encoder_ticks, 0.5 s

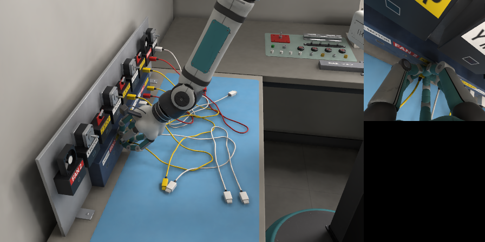R joints 4 71 84 26 -23 98, 788 -87 56, 70 -22 -68, -53 -80 -28, 7, tips 0 -10 142, 4 -1 138, 5 9 140, -4 14 143, -12 -9 143. Torso joints 896. Camera 723 708 688, -10 -80 -59, -99 14 -1
2088,2858,3000,2344,1785,3165,7,0,-10,142,4,-1,138,5,9,140,-4,14,143,-12,-9,143,896

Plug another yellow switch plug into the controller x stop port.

2090,2874,2970,2357,1801,3149,28,0,16,119,-26,8,107,-14,-20,107,16,-22,102,24,10,104,896
